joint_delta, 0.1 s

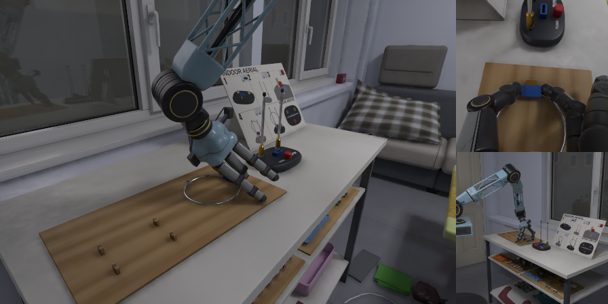R joints 5 56 38 106 -78 69 -113, 687 106 29, 15 -56 -82, -97 -25 -1, 37, tips 0 -33 176, 30 121 161, 0 28 178, -30 123 159. Torso joints 474. Camera 152 457 352, 78 -50 -38, -54 -84 0

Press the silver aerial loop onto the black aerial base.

R501502500498503501495483t500511497i500499500m500485496r500497503
